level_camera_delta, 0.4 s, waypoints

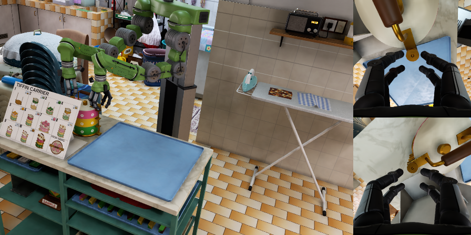R -512 723 1581, 0 100 0, 62 0 -78, 35, tips 18 -26 147, 18 25 146, -18 25 146, -18 -26 146. L -326 753 1513, 0 100 0, 66 0 75, 34, tips 19 25 146, 18 -25 147, -18 -24 147, -18 24 146. Base. Camera 1761, 5 46 89, 99 -11 0

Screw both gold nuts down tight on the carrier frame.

R501529499499499500494t500504500i500497500m500497500r500505500 L504500511500421499494t500497500i500504500m500504500r500498500 B500500500
